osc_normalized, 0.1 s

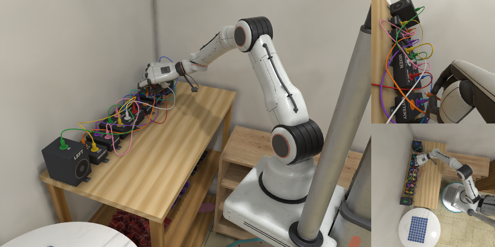R 808 -140 953, 64 5 -76, 38 85 37, 0, tips 24 54 154, 26 79 156, 9 64 89, -14 61 79, -31 60 72. Base. Camera -112 773 1620, 50 -67 -55, -80 -60 1

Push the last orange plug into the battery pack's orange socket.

[0.015, -0.003, 0.016, -0.079, -0.106, 0.131, 1.00, 0.000, 0.000, 0.000, 0.000, 0.000, 0.000, 0.000, 0.000, 0.000, 0.000, 0.000, 0.000, 0.000, 0.000, 0.000, 0.000, 0.000, 0.000]
